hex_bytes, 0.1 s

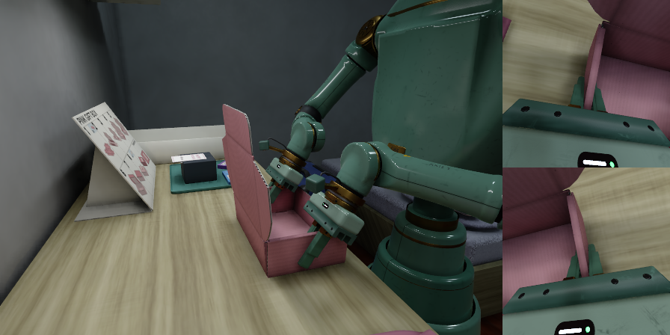R 29 327 705, -54 83 -16, -27 1 96, 10. L 93 329 474, -53 83 -15, -27 0 96, 9. Base. Camera 355, 0 30 95, 100 1 0

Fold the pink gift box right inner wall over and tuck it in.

7F0800817800800800EAB800800800800800800F42800800800
